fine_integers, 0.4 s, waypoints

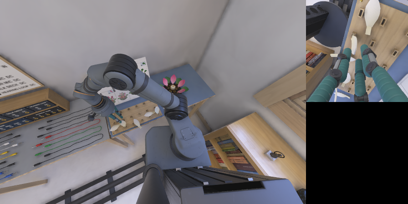R 251 373 105, -10 -23 -97, 14 96 -24, 23. Base. Head -4 61. Camera 5 164 759, 48 -3 -88, -7 -100 0
25051,37345,10515,-2379,-30252,3637,2349,0,0,0,-703,10656

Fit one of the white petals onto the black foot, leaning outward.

24642,36388,6821,-2386,-30224,3376,2351,-2,4,0,-726,10647
